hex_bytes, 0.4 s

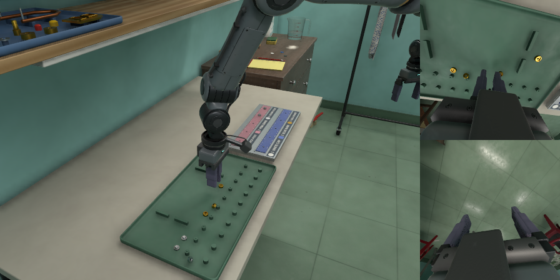R 840 551 1253, 0 100 0, 97 0 23, 94. L 8 575 719, -1 100 1, 44 0 90, 18. Base. Camera 627, 0 52 85, 100 1 0

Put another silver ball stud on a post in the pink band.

8008008008008008000007B73527F3800800800CBE800800800
